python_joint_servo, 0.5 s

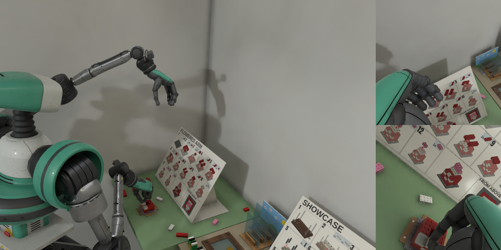R joints 9 19 -31 125 -15 -98 59, 423 -144 55, 3 2 -100, 87 -48 2, 0, tips 16 38 123, 17 53 124, 7 45 63, -10 43 56, -22 42 51. L joints 125 -11 -81 36 111 -79 26, 509 -197 500, -27 -22 -94, -82 57 10, 45, tips 15 -17 124, 21 -77 125, 4 -77 125, -13 -77 122, -28 -80 109. Torso joints 267. Base. Camera -427 -862 878, 79 47 -38, 52 -85 3
right.servo_j([0.156, 0.331, -0.541, 2.180, -0.264, -1.710, 1.037])
right.gripper.move(0.000)
right.move_thumb(0.016, 0.038, 0.123)
right.move_index(0.017, 0.053, 0.124)
right.move_middle(0.007, 0.045, 0.063)
right.move_ring(-0.010, 0.043, 0.056)
right.move_little(-0.022, 0.042, 0.051)
left.servo_j([2.178, -0.199, -1.419, 0.620, 1.945, -1.374, 0.454])
left.gripper.move(0.045)
left.move_thumb(0.015, -0.017, 0.124)
left.move_index(0.021, -0.077, 0.125)
left.move_middle(0.004, -0.077, 0.125)
left.move_ring(-0.013, -0.077, 0.122)
left.move_little(-0.028, -0.080, 0.109)
torso.move(0.267)
base.move(0.000, 0.000, 0.000)

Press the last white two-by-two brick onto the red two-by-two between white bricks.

right.servo_j([0.157, 0.331, -0.542, 2.177, -0.264, -1.710, 1.034])
right.gripper.move(0.004)
right.move_thumb(0.016, 0.032, 0.124)
right.move_index(0.017, 0.058, 0.123)
right.move_ring(-0.011, 0.042, 0.057)
left.servo_j([2.178, -0.200, -1.419, 0.618, 1.945, -1.374, 0.453])
left.move_index(0.021, -0.078, 0.125)
left.move_little(-0.028, -0.079, 0.109)
